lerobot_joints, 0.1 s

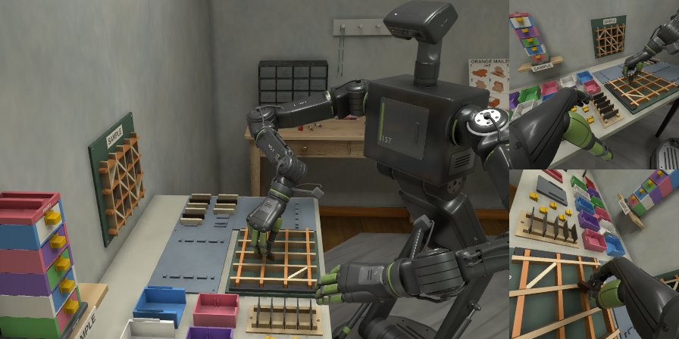R joints 76 32 -95 106 36 -67 69, 513 -62 61, 6 -5 -100, 96 27 5, 3, tips 15 39 124, 23 57 125, 6 57 125, -10 35 62, -21 40 53. L joints 58 51 -48 66 117 -76 -34, 534 272 146, -26 -46 -85, -70 70 -16, 96, tips 15 12 123, 21 -106 124, 4 -106 125, -13 -107 122, -28 -104 102. Torso joints 417. Base. Camera 1103 816 731, -50 -78 -38, -84 54 -2
{"right_j1.pos": 75.8, "right_j2.pos": 32.2, "right_j3.pos": -94.6, "right_j4.pos": 106.2, "right_j5.pos": 36.1, "right_j6.pos": -67.4, "right_j7.pos": 69.3, "right_grip.pos": 3, "right_thumb_x.pos": 15.2, "right_thumb_y.pos": 39.0, "right_thumb_z.pos": 124.2, "right_index_x.pos": 23.4, "right_index_y.pos": 57.2, "right_index_z.pos": 125.2, "right_middle_x.pos": 6.1, "right_middle_y.pos": 56.7, "right_middle_z.pos": 125.2, "right_ring_x.pos": -9.8, "right_ring_y.pos": 35.5, "right_ring_z.pos": 61.7, "right_little_x.pos": -21.2, "right_little_y.pos": 39.7, "right_little_z.pos": 53.3, "left_j1.pos": 58.0, "left_j2.pos": 50.9, "left_j3.pos": -48.3, "left_j4.pos": 65.7, "left_j5.pos": 117.1, "left_j6.pos": -76.0, "left_j7.pos": -34.5, "left_grip.pos": 100, "left_thumb_x.pos": 15.1, "left_thumb_y.pos": 12.0, "left_thumb_z.pos": 123.1, "left_index_x.pos": 21.1, "left_index_y.pos": -105.7, "left_index_z.pos": 124.2, "left_middle_x.pos": 4.0, "left_middle_y.pos": -106.2, "left_middle_z.pos": 125.3, "left_ring_x.pos": -12.5, "left_ring_y.pos": -106.9, "left_ring_z.pos": 121.5, "left_little_x.pos": -28.1, "left_little_y.pos": -104.4, "left_little_z.pos": 102.2, "t1.pos": 417.1, "forward.pos": 0.0, "left.pos": 0.0, "turn_left.pos": 0.0}

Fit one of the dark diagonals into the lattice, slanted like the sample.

{"right_j1.pos": 75.9, "right_j2.pos": 23.5, "right_j3.pos": -94.6, "right_j4.pos": 100.9, "right_j5.pos": 35.2, "right_j6.pos": -73.5, "right_j7.pos": 75.2, "right_grip.pos": 0, "right_thumb_x.pos": 16.3, "right_thumb_y.pos": 55.1, "right_thumb_z.pos": 118.1, "right_index_x.pos": 22.5, "right_index_y.pos": 49.2, "right_index_z.pos": 122.3, "right_middle_x.pos": 5.6, "right_middle_y.pos": 48.9, "right_middle_z.pos": 121.4, "right_ring_x.pos": -9.8, "right_ring_y.pos": 35.4, "right_ring_z.pos": 61.7, "right_little_x.pos": -21.0, "right_little_y.pos": 39.8, "right_little_z.pos": 53.2, "left_j1.pos": 57.9, "left_j2.pos": 50.9, "left_j3.pos": -48.3, "left_j4.pos": 65.8, "left_j5.pos": 117.2, "left_j6.pos": -76.0, "left_j7.pos": -34.4, "left_grip.pos": 100, "left_thumb_x.pos": 15.1, "left_thumb_y.pos": 12.0, "left_thumb_z.pos": 123.1, "left_index_x.pos": 21.1, "left_index_y.pos": -105.6, "left_index_z.pos": 124.2, "left_middle_x.pos": 4.0, "left_middle_y.pos": -106.2, "left_middle_z.pos": 125.3, "left_ring_x.pos": -12.5, "left_ring_y.pos": -106.9, "left_ring_z.pos": 121.5, "left_little_x.pos": -28.1, "left_little_y.pos": -104.4, "left_little_z.pos": 102.2, "t1.pos": 417.1, "forward.pos": 0.0, "left.pos": 0.0, "turn_left.pos": 0.0}
